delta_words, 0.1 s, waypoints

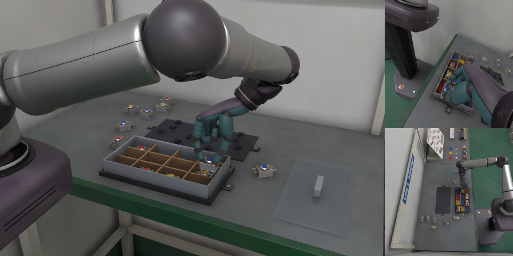R 36 405 707, -14 94 -32, -92 0 40, 10, tips 15 29 124, 15 64 125, 7 44 64, -10 42 58, -22 41 52. Camera 501, 0 43 90, 100 0 0

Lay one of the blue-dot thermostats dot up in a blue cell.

R left 34 away 36 tipaway 0 close 10t500503499i500496499m500501500r500500500l501500500
